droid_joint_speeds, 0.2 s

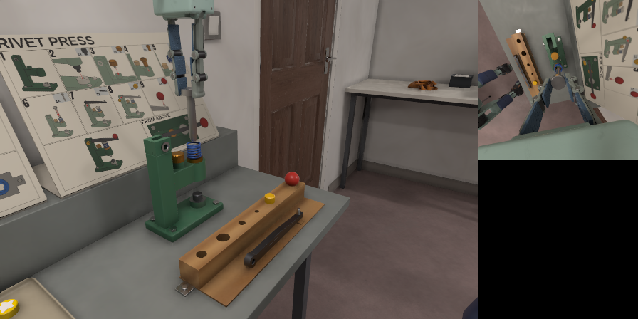R joints -33 53 -52 64 -140 -80 80, 641 88 281, 0 0 -100, 100 -5 0, 33. Torso joints 423. Base. Camera 222 540 375, 52 -77 -38, -83 -55 -1

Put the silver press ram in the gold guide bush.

[-0.03, 0.07, 0.02, 0.12, 0.06, 0.16, -0.01, 0.84, 0.000, 0.000, 0.000, 0.00]
